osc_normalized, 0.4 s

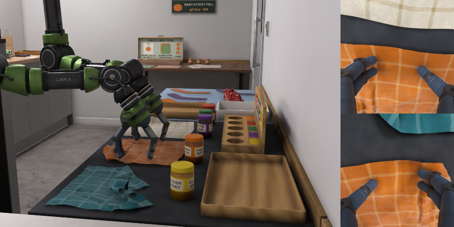R 481 -95 26, -1 -1 -100, -100 -1 1, 72, tips 0 -45 146, 12 44 147, -12 44 147. L 480 98 27, -2 0 -100, 100 1 -2, 72, tips 0 45 145, 12 -44 147, -12 -44 147. Base. Camera 788 -1188 399, -18 96 -21, 98 18 0

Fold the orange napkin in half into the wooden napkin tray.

[0.002, 0.004, -0.011, 0.000, 0.000, 0.000, -0.15, 0.000, 0.000, 0.000, 0.000, 0.000, 0.000, 0.000, 0.000, 0.000, -0.001, 0.001, -0.012, 0.000, 0.000, 0.000, -0.14, 0.000, 0.000, 0.000, 0.000, 0.000, 0.000, 0.000, 0.000, 0.000, 0.000, 0.000, 0.000]
